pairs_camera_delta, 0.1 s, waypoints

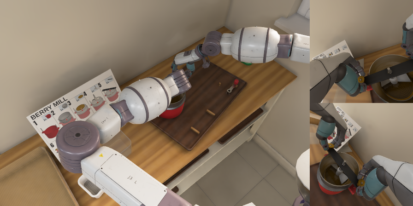R 141 -144 1273, 3 58 82, -94 -27 22, 22, tips 21 36 153, 34 78 154, 9 79 155. L 2 -13 1186, 1 57 82, 87 40 -30, 22, tips 22 -37 153, 34 -79 154, 9 -80 155. Base. Camera 1146, -2 -57 -82

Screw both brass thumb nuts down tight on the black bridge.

R: position x=+0 y=+0 z=-1 rotation rx=+0.8 ry=+7.5 rz=+11.2 grip=-15 thumb thumb_x=+1 thumb_y=+6 thumb_z=-1 index index_x=+0 index_y=-2 index_z=-1 middle middle_x=+0 middle_y=-5 middle_z=-2 | L: position x=-1 y=-1 z=+0 rotation rx=+0.9 ry=+7.9 rz=+10.9 grip=-15 thumb thumb_x=-1 thumb_y=-7 thumb_z=-2 index index_x=-1 index_y=+2 index_z=+0 middle middle_x=+0 middle_y=+3 middle_z=-1 | base forward=+0 left=+0 turn_left=+0.0
